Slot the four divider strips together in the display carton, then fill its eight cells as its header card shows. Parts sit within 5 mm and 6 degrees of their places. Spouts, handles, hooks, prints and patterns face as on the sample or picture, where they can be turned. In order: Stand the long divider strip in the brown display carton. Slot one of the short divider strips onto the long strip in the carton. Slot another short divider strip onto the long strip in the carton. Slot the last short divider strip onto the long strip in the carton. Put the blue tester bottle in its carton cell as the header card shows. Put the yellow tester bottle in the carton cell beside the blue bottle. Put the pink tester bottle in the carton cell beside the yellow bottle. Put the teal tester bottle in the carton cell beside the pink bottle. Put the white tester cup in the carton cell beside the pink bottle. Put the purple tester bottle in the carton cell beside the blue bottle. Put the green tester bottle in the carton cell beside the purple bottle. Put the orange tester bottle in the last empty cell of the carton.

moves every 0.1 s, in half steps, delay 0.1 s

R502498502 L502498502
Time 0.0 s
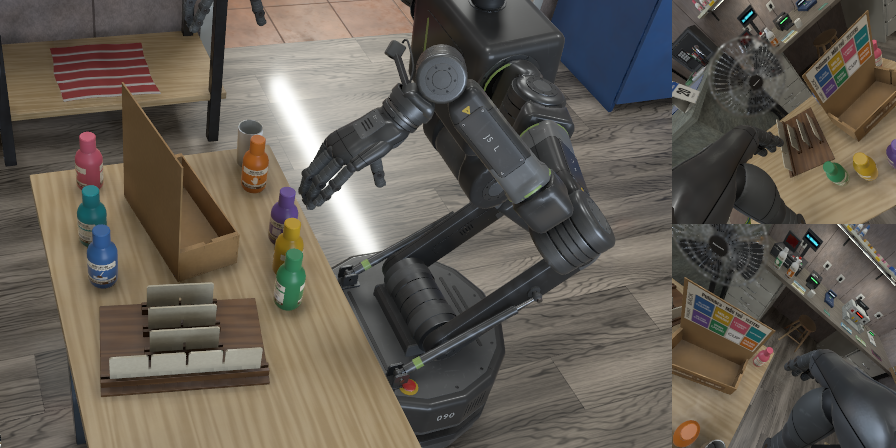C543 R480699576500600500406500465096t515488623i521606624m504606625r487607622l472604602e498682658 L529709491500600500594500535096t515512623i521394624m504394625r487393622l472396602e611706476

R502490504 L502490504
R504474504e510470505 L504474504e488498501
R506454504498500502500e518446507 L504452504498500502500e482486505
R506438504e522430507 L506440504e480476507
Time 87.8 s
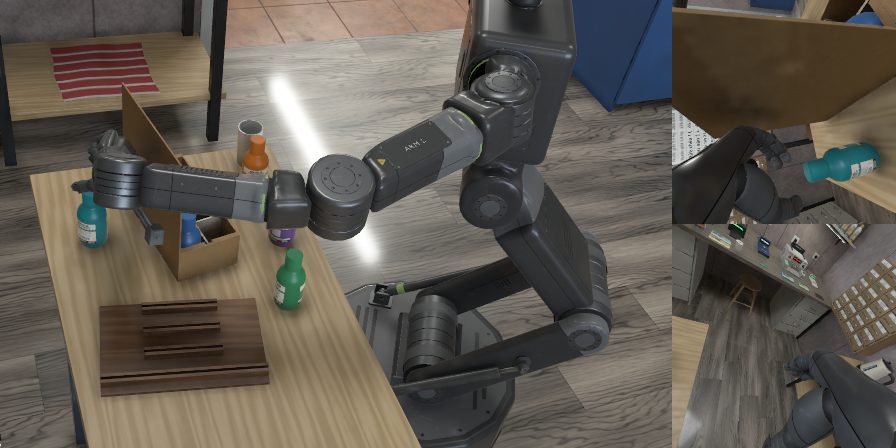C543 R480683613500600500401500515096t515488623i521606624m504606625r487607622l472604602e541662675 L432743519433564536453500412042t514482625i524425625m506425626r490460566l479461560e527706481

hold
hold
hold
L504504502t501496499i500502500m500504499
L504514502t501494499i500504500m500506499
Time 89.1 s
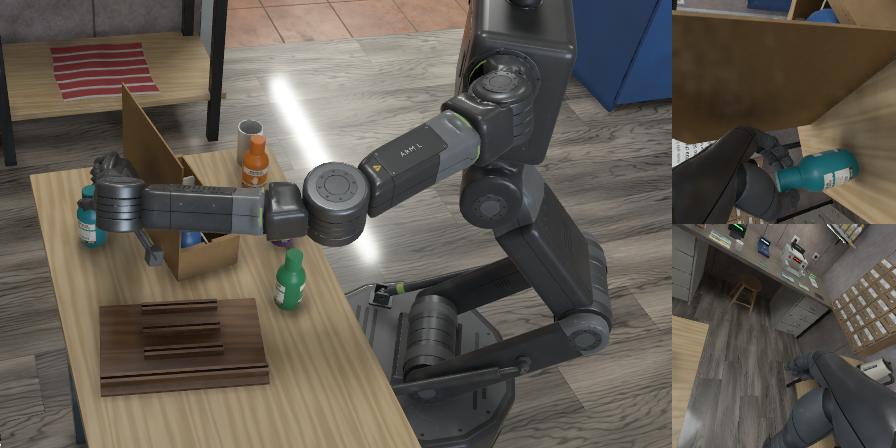C543 R480683613500600500401500515096t515488623i521606624m504606625r487607622l472604602e541662675 L433753519433564537452500412025t514474625i524434625m506435625r490460566l479461560e527711483

Lt501492498i500501499m500502499l500500499
L502496500t502486497i499503499m500506499r500500497l500500498
L502492502t502488498i499502499m500505499l501500497
L502484502t501492498r500500497
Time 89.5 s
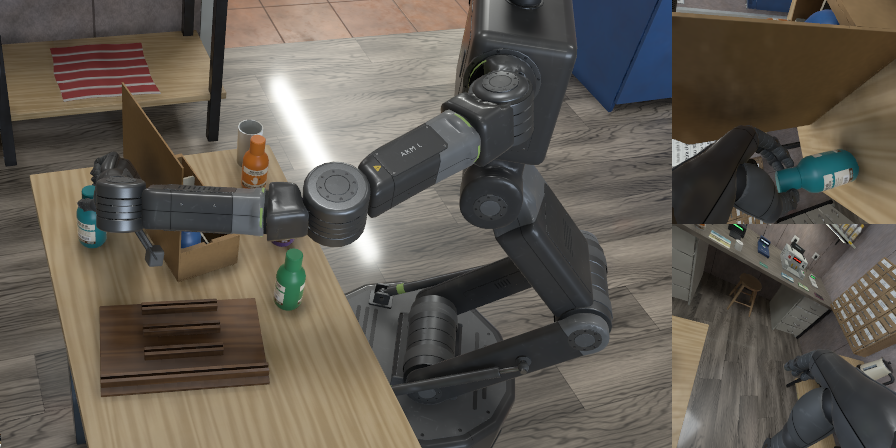C543 R480683613500600500401500515096t515488623i521606624m504606625r487607622l472604602e541662675 L433753519433564536452500412022t514472624i523435625m506435625r490460565l479461559e527711483

L498466504500498500500t501491498i500505499m500505498r500500497l501499497
L494444504500494502500t500490497i500506498m500506497r500500497
L488416507498488502500t500489497r500500497l500500498
L487396509498482502500t500488497i499506498r500500497l500500498
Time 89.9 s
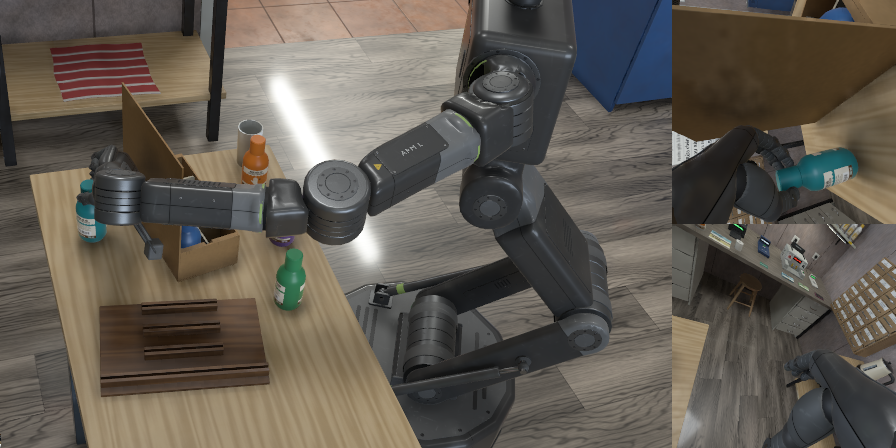C543 R480683613500600500401500515096t515488623i521606624m504606625r487607622l472604602e541662675 L432747519432564535454500411022t515472624i524435625m507435625r490460561l479460555e527708482

L487380515498476502500t500486496m499506498l500500498
L493378518498474502500t500484496i499507498m499507498r500499497l500499498
L498376526498474502500l500499498e509442483
L504378530500474502500t501485496
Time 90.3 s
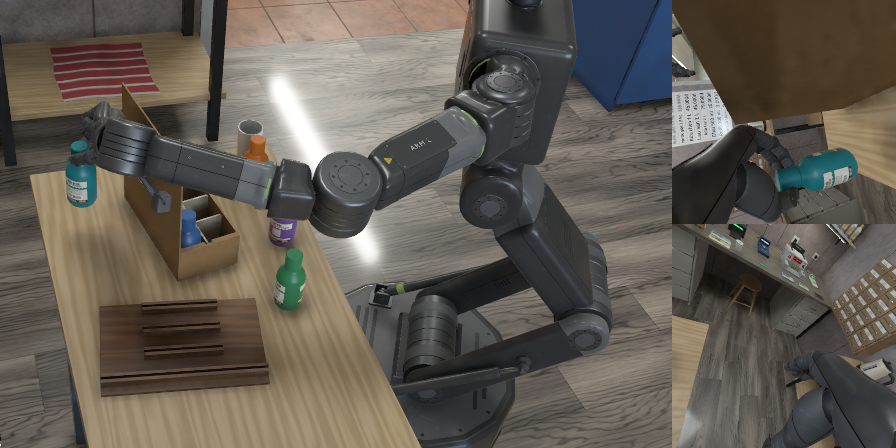C543 R480683613500600500401500515096t515488623i521606624m504606625r487607622l472604602e541662675 L429726521427564523468498405021t515472624i524435625m506435625r490460558l479460553e529699478

L514382537500474502500m500508497r499499499l500499499
L521384541498472502500
L529388548498472502500
L539392555498470502500r500498499l500499499e512442493
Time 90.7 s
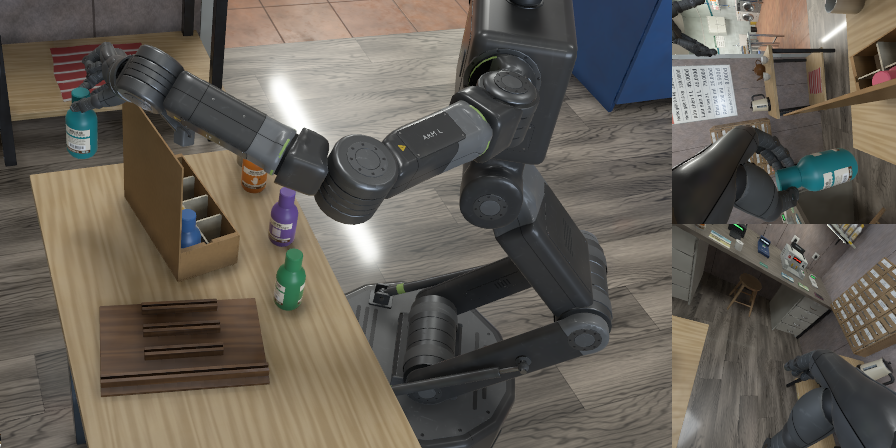C543 R480683613500600500401500515096t515488623i521606624m504606625r487607622l472604602e541662675 L431704527423564509485497401021t515472624i524435625m506435625r490459557l478459551e532689475

L550404563498468502500e516440495
L562416570498466502500
L569440575498464502500
L573466575500464502500
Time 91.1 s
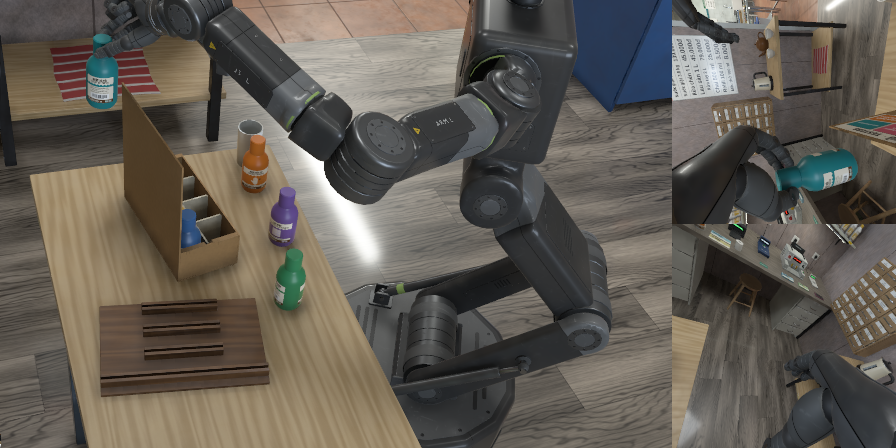C543 R480683613500600500401500515096t515488623i521606624m504606625r487607622l472604602e541662675 L440687538422563492506495400021t515472624i524435625m506435625r490457556l478458551e535678475

L572502569498466502500
L564532558498466500500
L553564545498466500500
L540586535500466502500e483504517
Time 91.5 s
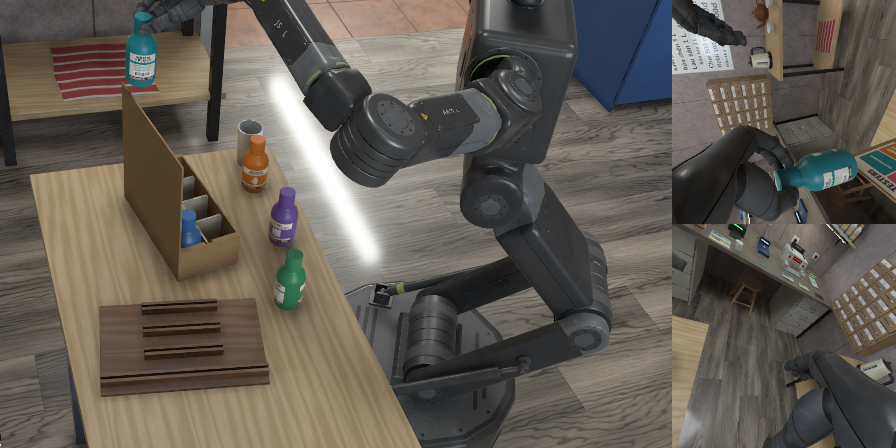C543 R480683613500600500401500515096t515488623i521606624m504606625r487607622l472604602e541662674 L453689549426562474528493404021t515472624i524435625m506435625r490457556l478458551e534675477

L525606520498468502500
L509614509498470502500
L496618498498470502500
L487614491498472502500
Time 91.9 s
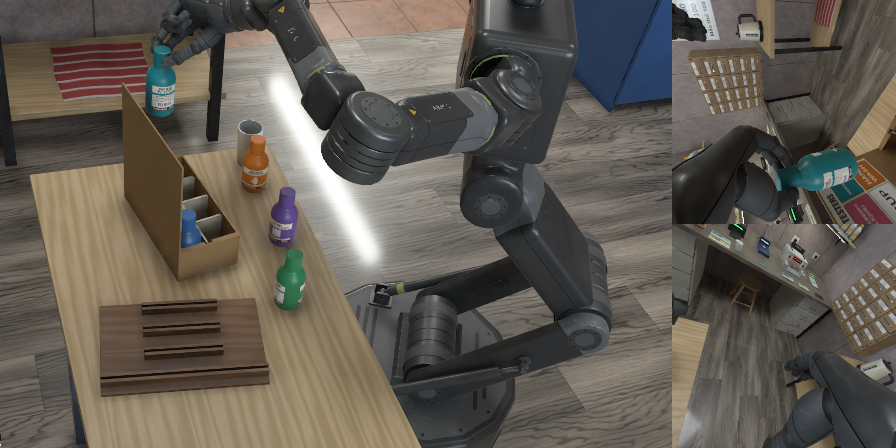C543 R480683613500600500401500515096t515488623i521606624m504606625r487607622l472604602e541662674 L457709552432560458547492412021t515472624i524435625m506435625r490457556l478458551e530680480

L483602487498474502500e472538526
L483590489498476502500
L489564491498480502500
L494542498500486502500
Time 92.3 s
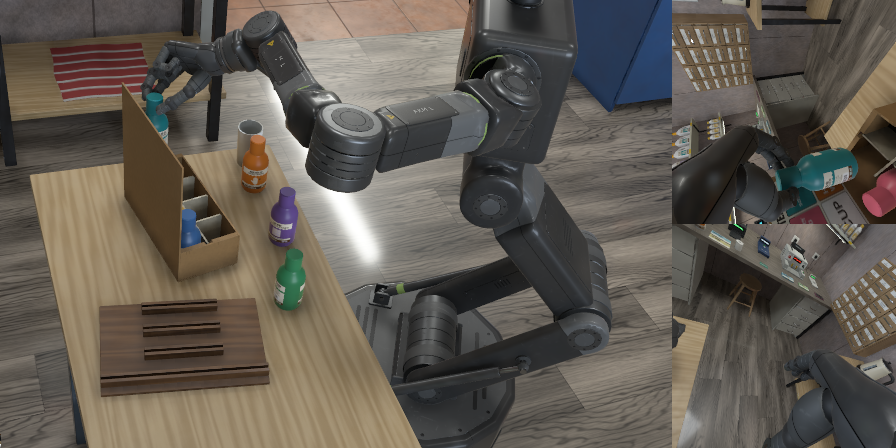C543 R480683613500600500401500515096t515488623i521606624m504606625r487607622l472604602e541662674 L453729549440559446562492422021t515472624i524435625m506435625r490457556l478458551e525687484

L500516500500492502500
hold
hold
L496504496498500498500
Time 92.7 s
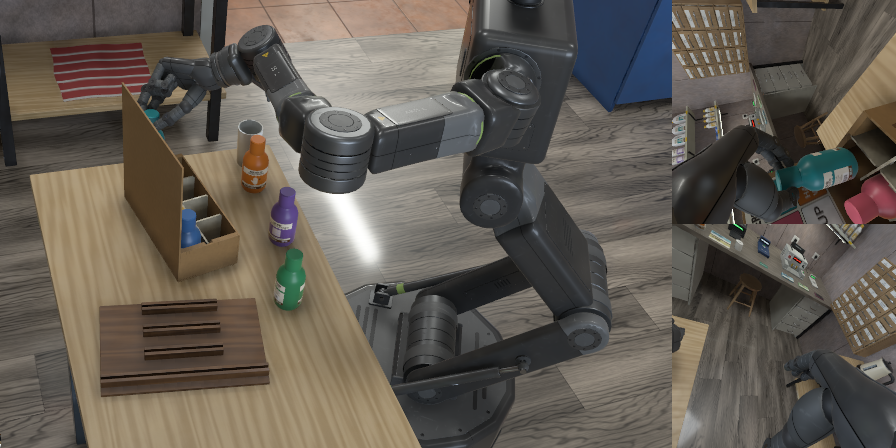C543 R480683613500600500401500515096t515488623i521606624m504606625r487607622l472604602e541662674 L453733549442559443566493425021t515472624i524435625m506435625r490457556l478458551e524689485

L491512491498500496500
L491518491
L496516498
L498510506
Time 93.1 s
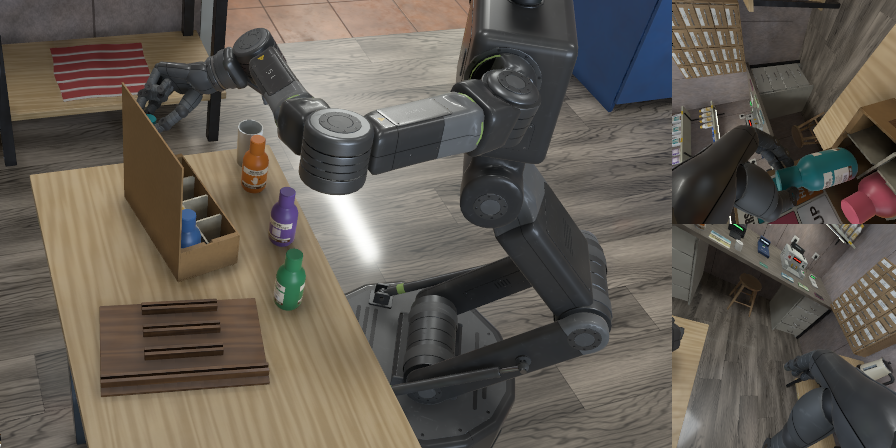C543 R480683613500600500401500515096t515488623i521606624m504606625r487607622l472604602e541662674 L451735547443559443566491425021t515472624i524435625m506435625r490457556l478458551e524690485

L497506510
L500508506504498500500
L504514496510498501500
L507522488514500501500
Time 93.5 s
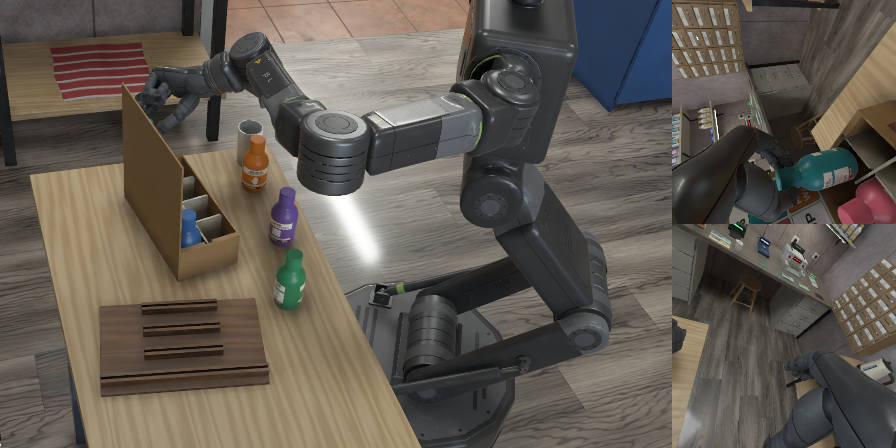C543 R480683613500600500401500515096t515488623i521606624m504606625r487607622l472604602e541662674 L450738548444560443566492425021t515472624i524435625m506435625r490457556l478458551e523692486

L507528486514500501500
L505538490510500501500
L502542496506500500500t500486496m500509496e502518496
L502544500
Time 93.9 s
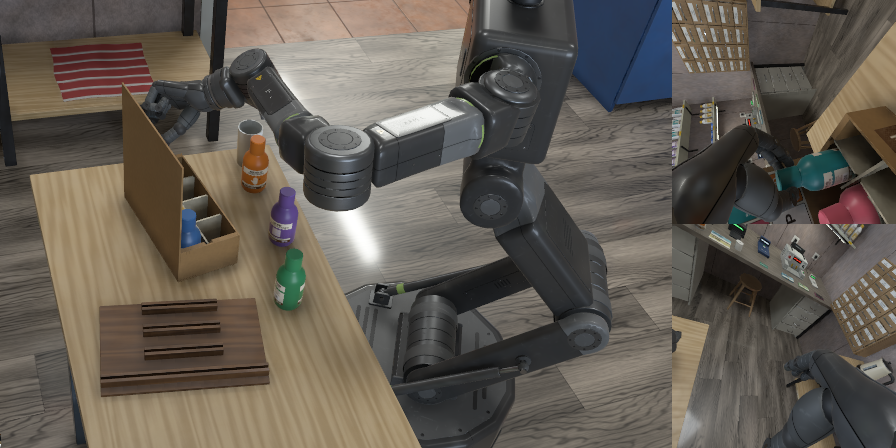C543 R480683613500600500401500515096t515488623i521606624m504606625r487607622l472604602e541662674 L451743546444564448566498425021t515472624i524435625m506435625r490457556l478458551e526695483

L502538502
L504526502
L504514502
L504506502
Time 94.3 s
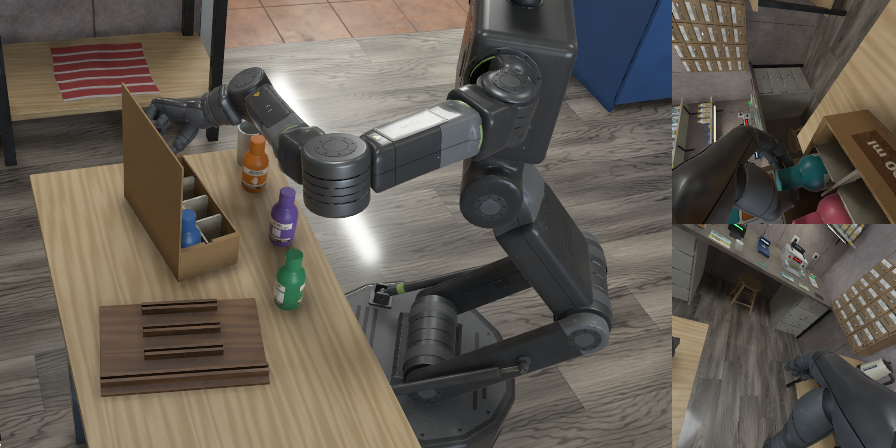C543 R480683613500600500401500515096t515488623i521606624m504606625r487607622l472604602e541662674 L451751546444565449566498425021t515472624i524435625m507435625r490457556l478458551e525698483

hold
hold
hold
L502498500t501489497i499505499m499506498
L502496500t500496499i500502499m500502499
